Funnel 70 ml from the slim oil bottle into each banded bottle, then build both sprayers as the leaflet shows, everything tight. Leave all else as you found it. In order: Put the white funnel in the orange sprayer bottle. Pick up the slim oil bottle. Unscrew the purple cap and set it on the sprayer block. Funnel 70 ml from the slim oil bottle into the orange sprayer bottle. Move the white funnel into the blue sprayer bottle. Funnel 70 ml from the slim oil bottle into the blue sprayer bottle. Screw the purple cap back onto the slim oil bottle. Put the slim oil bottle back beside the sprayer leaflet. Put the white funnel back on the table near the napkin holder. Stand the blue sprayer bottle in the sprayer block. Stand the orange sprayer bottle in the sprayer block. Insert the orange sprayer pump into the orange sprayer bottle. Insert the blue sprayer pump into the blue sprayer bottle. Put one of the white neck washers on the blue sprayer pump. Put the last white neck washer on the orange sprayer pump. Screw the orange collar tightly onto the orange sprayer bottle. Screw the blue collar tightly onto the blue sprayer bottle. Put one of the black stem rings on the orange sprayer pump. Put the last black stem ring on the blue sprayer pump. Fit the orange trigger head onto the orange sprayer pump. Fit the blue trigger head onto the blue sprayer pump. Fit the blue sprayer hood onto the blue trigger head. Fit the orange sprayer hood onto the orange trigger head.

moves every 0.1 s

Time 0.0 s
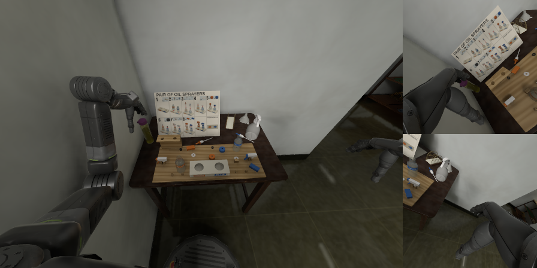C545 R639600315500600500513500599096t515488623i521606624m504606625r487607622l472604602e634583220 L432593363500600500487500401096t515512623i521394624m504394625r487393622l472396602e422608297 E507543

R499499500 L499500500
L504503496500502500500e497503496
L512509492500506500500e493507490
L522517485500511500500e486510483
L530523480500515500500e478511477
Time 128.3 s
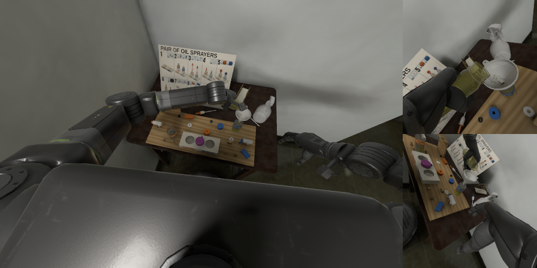C565 R592633293500600500460500592087t515496625i524598626m507598626r490541566l479539560e636544213 L534641353504600500444502417000t517460620i520449623m505456621r488454620l473438609e440590315 E506564

hold
hold
hold
hold
hold
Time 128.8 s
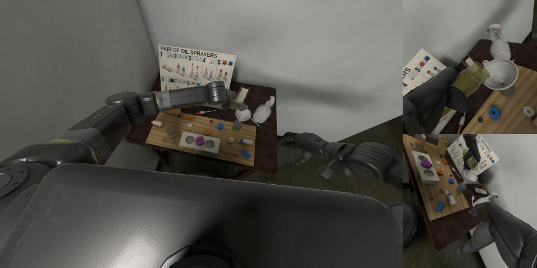C565 R592633293500600500460500592087t515496625i524598626m507598626r490541566l479539560e636544213 L534641353504600500444502417000t517460620i520449623m505456621r488454620l473438609e440590315 E506564

hold
hold
L498497500502500503500
L497495501504500507500
L498494501505500509500
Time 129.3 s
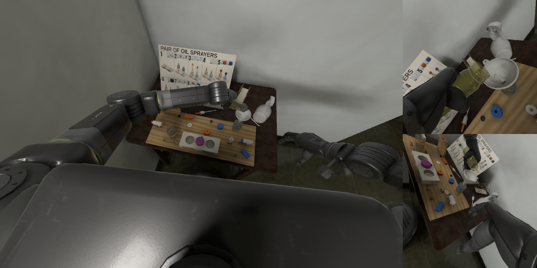C565 R593633293500600500460500592087t515496625i524598626m507598626r490541566l479539560e636544213 L533640353498600504444502417000t517460620i520449623m505456621r488454620l473438609e441590315 E506564

L498494501506500509500
L498494501506500508500
L498494500506500508500e510491505
L498495500504500506500
L499496500502500504500
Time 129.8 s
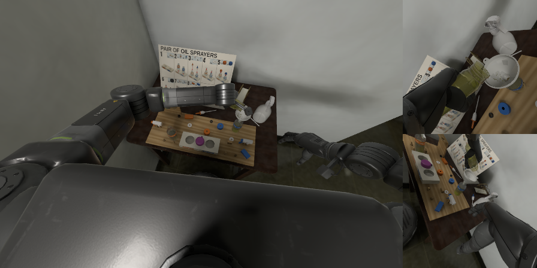C565 R592633293500600500460500592087t515496625i524598626m507598626r490541566l479539560e636544213 L532638354486598512444502417000t517460620i520449623m505456621r488454620l473438609e446586318 E506564

L499498500
hold
hold
hold
L499500500499500497500
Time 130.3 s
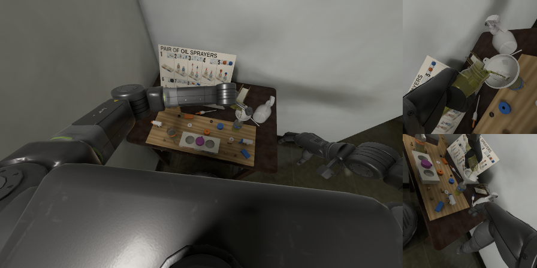C565 R592633293500600500460500592087t515496625i524598626m507598626r490541566l479539560e636544213 L532638354485598512444501417000t517460620i520449623m505456621r488454620l473438609e446586318 E506564

L499503499497500494500
L500505499494500491500
L501505498493500490500
L500505499493500490500
L500504499495500491500
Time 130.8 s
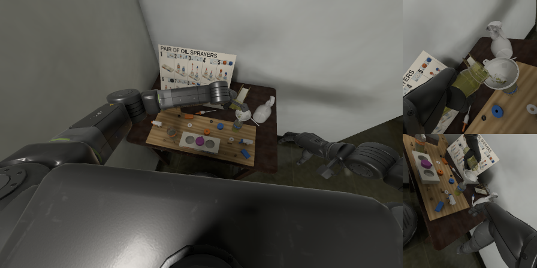C565 R592633293500600500460500592087t515496625i524598626m507598626r490541566l479539560e636544213 L533640353500600502444502417000t517460620i520449623m505456621r488454620l473438609e442589316 E506564

L500503499497500494500
L500500500499500497500
hold
hold
hold
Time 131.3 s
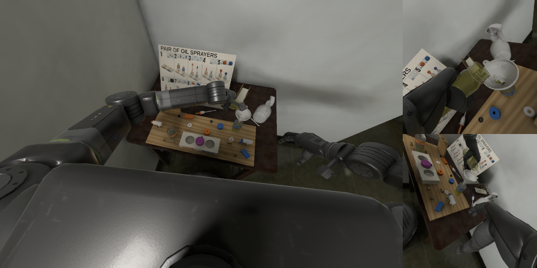C565 R592633293500600500460500592087t515496625i524598626m507598626r490541566l479539560e636544213 L534641353504600501444502417000t517460620i520449623m505456621r488454620l473438609e440590315 E506564

hold
hold
hold
hold
hold
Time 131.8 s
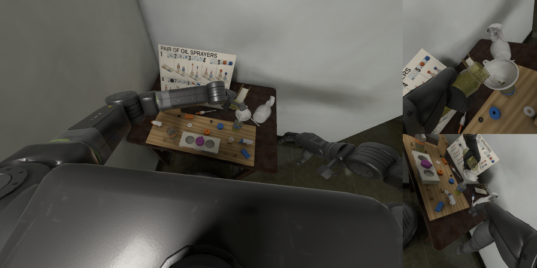C565 R592633293500600500460500592087t515496625i524598626m507598626r490541566l479539560e636544213 L534641353504600501444502417000t517460620i520449623m505456621r488454620l473438609e440590315 E506564

hold
hold
hold
hold
hold
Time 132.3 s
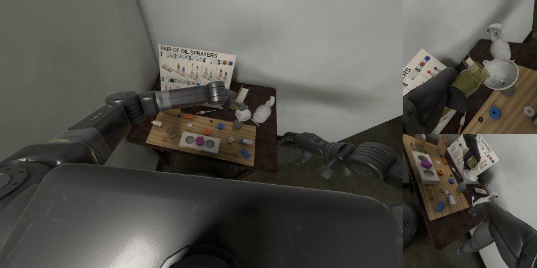C565 R592633293500600500460500592087t515496625i524598626m507598626r490541566l479539560e636544213 L534641353504600501444502417000t517460620i520449623m505456621r488454620l473438609e440590315 E506564

hold
hold
hold
hold
hold
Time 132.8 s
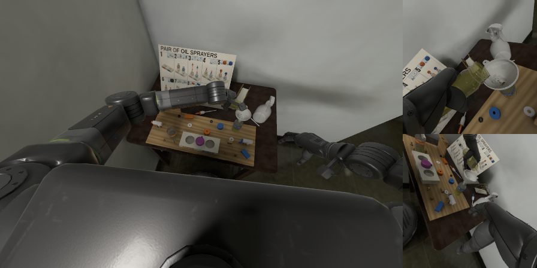C565 R592633293500600500460500592087t515496625i524598626m507598626r490541566l479539560e636544213 L534641353504600501444502417000t517460620i520449623m505456621r488454620l473438609e440590315 E506564

hold
hold
hold
hold
hold
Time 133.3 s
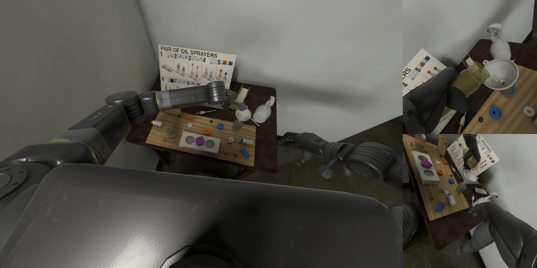C565 R592633293500600500460500592087t515496625i524598626m507598626r490541566l479539560e636544213 L534641353504600501444502417000t517460620i520449623m505456621r488454620l473438609e440590315 E506564

hold
hold
hold
hold
hold
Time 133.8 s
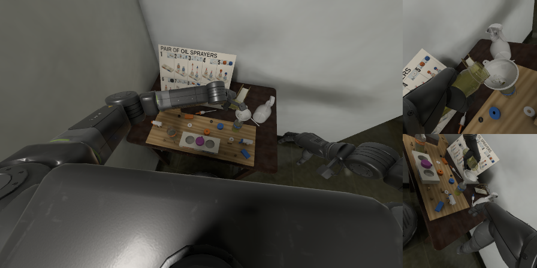C565 R592633293500600500460500592087t515496625i524598626m507598626r490541566l479539560e636544213 L534641353504600501444502417000t517460620i520449623m505456621r488454620l473438609e440590315 E506564

hold
hold
hold
hold
hold
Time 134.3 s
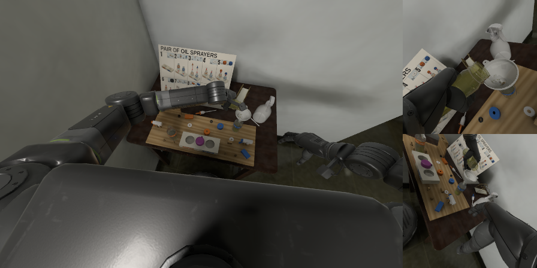C565 R592633293500600500460500592087t515496625i524598626m507598626r490541566l479539560e636544213 L534641353504600501444502417000t517460620i520449623m505456621r488454620l473438609e440590315 E506564

hold
hold
hold
hold
hold
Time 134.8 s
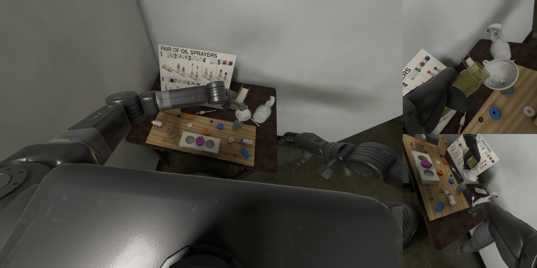C565 R592633293500600500460500592087t515496625i524598626m507598626r490541566l479539560e636544213 L534641353504600501444502417000t517460620i520449623m505456621r488454620l473438609e440590315 E506564

hold
hold
hold
hold
hold
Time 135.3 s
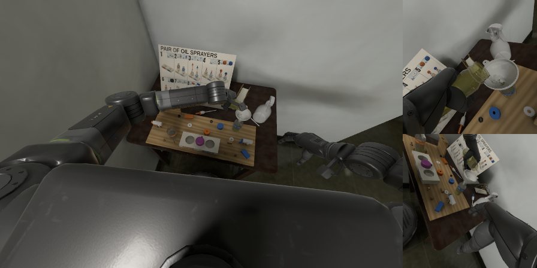C565 R592633293500600500460500592087t515496625i524598626m507598626r490541566l479539560e636544213 L534641353504600501444502417000t517460620i520449623m505456621r488454620l473438609e440590315 E506564

hold
hold
hold
hold
hold
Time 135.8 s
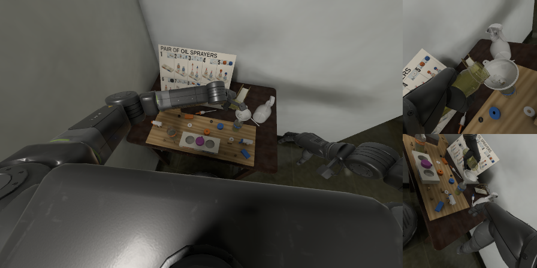C565 R592633293500600500460500592087t515496625i524598626m507598626r490541566l479539560e636544213 L534641353504600501444502417000t517460620i520449623m505456621r488454620l473438609e440590315 E506564

hold
hold
hold
hold
R488502502t500502500i500497500m500497500 L495494497494501493500
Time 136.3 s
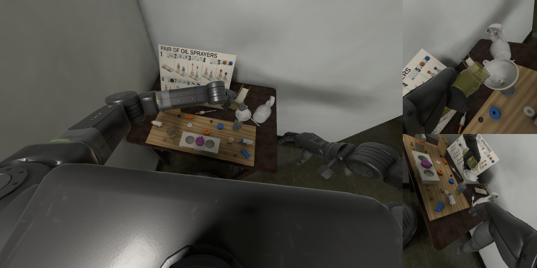C565 R592633293500600500460500592087t515496625i524598626m507598626r490541566l479539560e636544213 L534641353504600500444502417000t517460620i520449623m505456621r488454620l473438609e440590315 E506564

R475505505t500508500i500491500m500491500 L492488495488502485500
R460508510500501500500t500503500i500499500m500499500 L487484494483503479500
R452510513t500516501i499493501m500493500r500500498l500500498 L487483494481503476500
R448511514501502500500t500501500i500497500m500497500r500499500l501500500 L487483494481503475500e467502491
R447511514501502500500t500501499i500497499 L488483493481503475500
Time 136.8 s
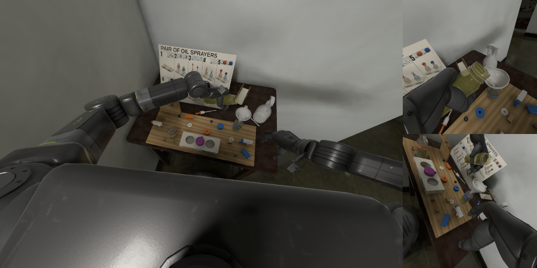C565 R572638298500600500462500592068t515507625i523589626m507589626r490540565l479539559e639553231 L530633348538588472440500420000t517460620i520449623m505456621r488454620l473438609e426591311 E506564

R447511513500502500500t500497499i500499499m500498500r500500501l500500501 L488483493480503475500
R447511513500502500500t500501499i500498499e485532566 L488483493480503474500
R447512513500502500500t500509500i500494500m500494499l500500499 L488484493481503474500
R447511514501502500500t501523498i499487500m499487498r500500497l500500497 L489484492481503474500
R447512513500502500500t500499500i500501501m500501500r499500500l501500500 L489485491480503475500
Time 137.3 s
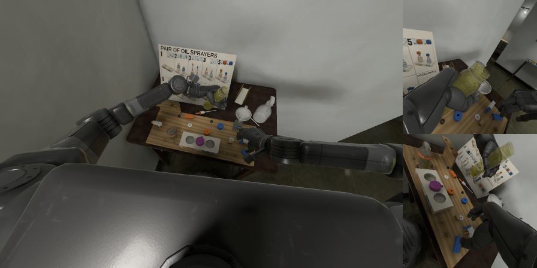C565 R547644305500600500465500594046t516519624i523580625m506580624r490540564l479539558e631569261 L526624344567551446436501423000t517460620i520449623m505456621r488454620l473438609e418598303 E506564

R448511513i500505500r500500501l500500501 L490485491480503475500
R447512512500502500500m500507501r500500502e457532548 L491486491482503476500
R447511512m500502500 L493488492485503480500
R447511512501502500500 L495492494490502487500
R447511513
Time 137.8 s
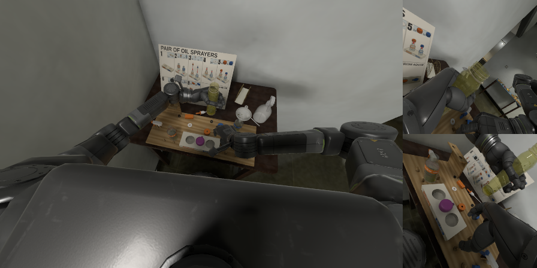C565 R521650311500600500468500595066t515506624i523588625m506587625r490540566l478539560e610585283 L523618340575513435434503425000t517460620i520449623m505456621r488454620l473438609e422609294 E506564

R448512513501502500500e449522527
R450511512500502500500
R457509510
R467507507500501500500
R482503504501501500500
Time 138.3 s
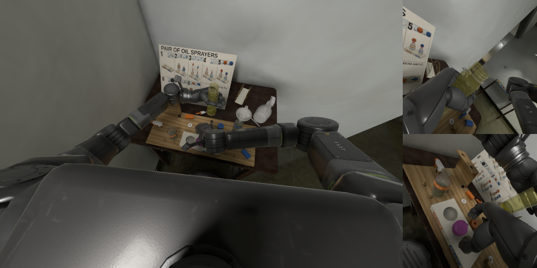C565 R501655316500600499470501595066t515506624i523588625m506587625r490540566l478539560e588594293 L523618340575513435434503425000t517460620i520449623m505456621r488454620l473438609e422609293 E506564

hold
R500499499
hold
hold
hold
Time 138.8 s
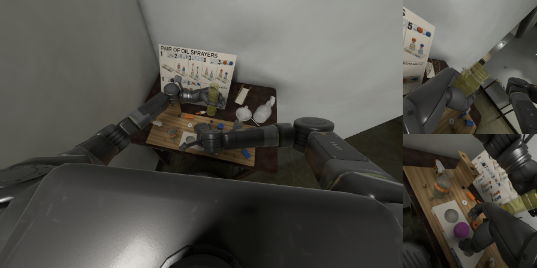C565 R500655317500600500470500596066t515506624i523588625m506587625r490540566l478539560e586595293 L523618340575513435434503425000t517460620i520449623m505456621r488454620l473438609e422609294 E506564

hold
R502499499 L501498498
L502498497
hold
hold
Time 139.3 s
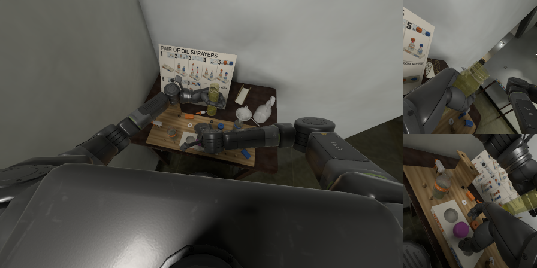C565 R500655317500600500470500596066t515506624i523588625m506587625r490540566l478539560e586595293 L524618340575513435434503425000t517460620i520449623m505456621r488454620l473438609e422609294 E506564

L500499499
hold
R500506498
R500517498e497505497
R500523498500501500500e495508496
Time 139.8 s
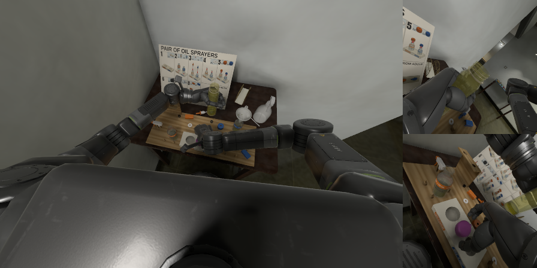C565 R500660316500600500470500596066t515506624i523588625m506587625r490540566l478539560e586596292 L523618340575513435434503425000t517460620i520449623m505456621r488454620l473438609e422609294 E506564

R499521500
R500515499
hold
hold
hold
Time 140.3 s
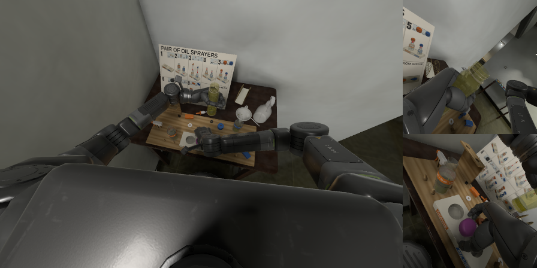C565 R500664317500600500471500596066t515506624i523588625m506587625r490540566l478539560e585598291 L524617340575513435434503425000t517460620i520449623m505456621r488454620l473438609e422609294 E506564

Rt500506500i500494500m500494500
Rt500511500i500488500m500489500
Rt500512500i500488500m500488500
Rt500506500i500497500m500497500
Rt501521496i499491499m500491498r500500498l501500498
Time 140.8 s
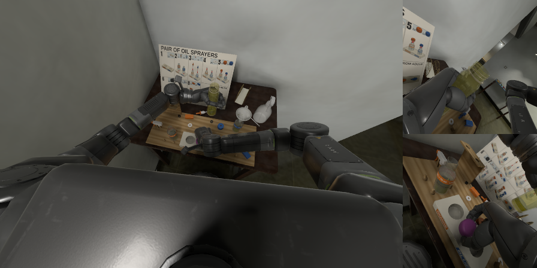C565 R500664317500600500471500596044t515518625i523577625m506577625r490540566l478539559e585598291 L524617340575513435434503425000t517460620i520449623m505456621r488454620l473438609e422609294 E506564

Rt503534489i499483496m499484495r500500497
Rt503537487i499480495m499481494l501500497
Ri498478495m500480494r500500497
R500495499t502531490i498480496m500482495r500500497l501500497
R500487499t502526492i498484497m500485496r500500497
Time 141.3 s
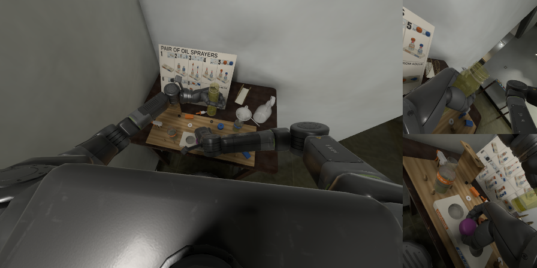C565 R500664316500600500471500596038t515521624i524574625m506575625r490540561l479539555e585598291 L524617340575513435434503425000t517460620i520449623m505456621r488454620l473438609e422609293 E506564

R500477500t502520495i498488498m500489497r500500497l500500498
R500471499t501514497i498492499m500492498r500500497l500500498e502488508
R500475499t501510498i499494499m500494499l500500498
R500486499t501507499i499495499m500496499r500501498l500501498
Rt501505499i500496499m500497499
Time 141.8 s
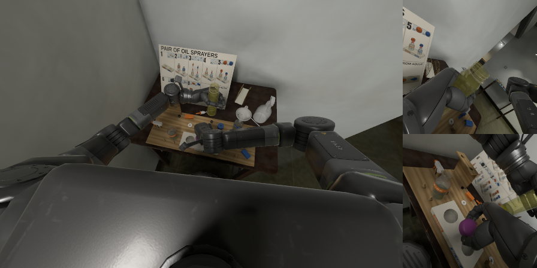C565 R500654317500600500471500596041t515519624i524575625m506575625r491540558l479540552e586595294 L524618340575513435434503425000t517460620i520449623m505456621r488454620l473438609e422609293 E506564

Rt501507499m500496499
Rt501512498i499494499m500495499r499502499l500501500
R500497499500499500500t501519496i499491499m500492498
R501486502500493500500t501521496i499490499m500491498l500501499
R503473505500486500500i499489498r500501499l500501499
